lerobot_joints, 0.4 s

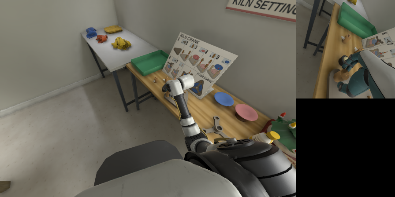R joints 12 17 113 14 -86 7, 486 -301 63, 2 0 -100, 100 -2 2, 36, tips 15 22 124, 23 73 125, 6 73 125, -10 40 61, -22 40 55. Torso joints 441. Base. Camera 64 -25 615, 59 -16 -79, -27 -96 0
{"j1.pos": 12.1, "j2.pos": 16.6, "j3.pos": 112.7, "j4.pos": 14.4, "j5.pos": -86.1, "j6.pos": 7.3, "grip.pos": 38, "thumb_x.pos": 15.3, "thumb_y.pos": 21.8, "thumb_z.pos": 123.8, "index_x.pos": 23.0, "index_y.pos": 72.7, "index_z.pos": 125.0, "middle_x.pos": 6.3, "middle_y.pos": 73.1, "middle_z.pos": 125.2, "ring_x.pos": -9.9, "ring_y.pos": 40.1, "ring_z.pos": 61.3, "little_x.pos": -21.8, "little_y.pos": 39.8, "little_z.pos": 55.1, "t1.pos": 440.6, "forward.pos": 0.0, "left.pos": 0.0, "turn_left.pos": 0.0}

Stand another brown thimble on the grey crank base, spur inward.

{"j1.pos": 15.7, "j2.pos": 17.9, "j3.pos": 115.9, "j4.pos": 16.0, "j5.pos": -92.5, "j6.pos": 8.6, "grip.pos": 50, "thumb_x.pos": 15.3, "thumb_y.pos": 15.3, "thumb_z.pos": 124.8, "index_x.pos": 23.9, "index_y.pos": 78.0, "index_z.pos": 125.6, "middle_x.pos": 6.3, "middle_y.pos": 78.6, "middle_z.pos": 125.2, "ring_x.pos": -9.9, "ring_y.pos": 40.1, "ring_z.pos": 63.3, "little_x.pos": -21.8, "little_y.pos": 39.8, "little_z.pos": 58.1, "t1.pos": 440.6, "forward.pos": 0.0, "left.pos": 0.0, "turn_left.pos": 0.0}
